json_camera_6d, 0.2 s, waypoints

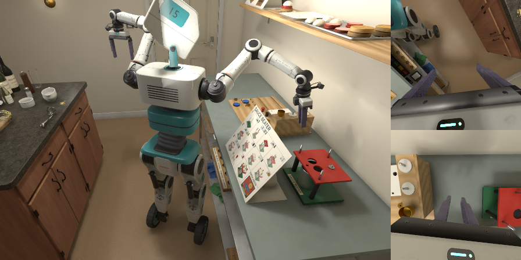R 572 -37 1210, 22 82 54, -6 56 -83, 32. L -492 -504 1546, 0 83 56, -94 -19 29, 128. Base. Camera 835, -1 -83 -56
{"right": {"position": [0.572, -0.037, 1.210], "rotation": [0.974, -0.150, -0.169, -0.058, 0.560, -0.827], "gripper": 0.032}, "left": {"position": [-0.492, -0.504, 1.546], "rotation": [-0.349, 0.529, -0.773, -0.937, -0.193, 0.291], "gripper": 0.128}, "base": [0.000, 0.000, 0.000]}

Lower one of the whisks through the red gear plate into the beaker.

{"right": {"position": [0.580, -0.069, 1.251], "rotation": [0.963, -0.159, -0.217, -0.094, 0.559, -0.824], "gripper": 0.032}, "left": {"position": [-0.492, -0.504, 1.547], "rotation": [-0.349, 0.529, -0.774, -0.937, -0.192, 0.292], "gripper": 0.128}, "base": [0.000, 0.000, 0.000]}
